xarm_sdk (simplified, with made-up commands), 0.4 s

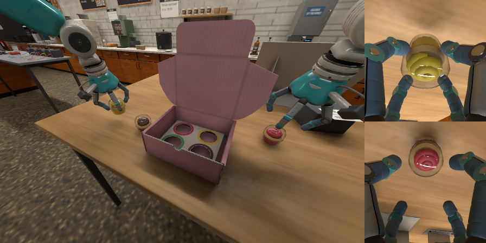R 470 -257 964, 25 1 -97, 69 70 19, 75, tips 0 -44 123, 44 0 123, 0 44 123, -44 0 123. L 558 296 934, 25 0 -97, -66 73 -17, 52, tips 0 33 123, 32 0 122, 0 -32 123, -32 0 123. Base. Head 5 36. Camera 164 8 1150, 81 7 -58, 9 -100 0
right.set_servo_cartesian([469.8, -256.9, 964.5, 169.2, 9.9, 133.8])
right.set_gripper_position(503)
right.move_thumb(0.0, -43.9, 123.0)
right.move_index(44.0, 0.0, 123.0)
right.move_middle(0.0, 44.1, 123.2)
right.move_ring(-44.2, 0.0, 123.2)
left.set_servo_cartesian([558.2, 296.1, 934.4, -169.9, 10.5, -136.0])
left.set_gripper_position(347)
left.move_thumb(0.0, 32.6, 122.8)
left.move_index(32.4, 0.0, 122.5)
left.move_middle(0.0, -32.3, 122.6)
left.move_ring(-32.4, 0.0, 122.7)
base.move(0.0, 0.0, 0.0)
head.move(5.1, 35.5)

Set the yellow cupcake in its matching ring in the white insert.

right.set_servo_cartesian([469.7, -257.1, 964.5, 169.2, 9.9, 133.8])
right.set_gripper_position(500)
right.move_thumb(0.0, -44.1, 123.1)
right.move_index(43.9, 0.0, 123.1)
right.move_middle(0.0, 44.3, 123.2)
left.set_servo_cartesian([529.8, 211.9, 982.4, -169.9, 10.4, -141.0])
left.set_gripper_position(247)
left.move_thumb(0.0, 25.7, 121.0)
left.move_index(21.7, 0.0, 119.9)
left.move_middle(0.0, -21.8, 120.1)
left.move_ring(-21.7, 0.0, 120.1)
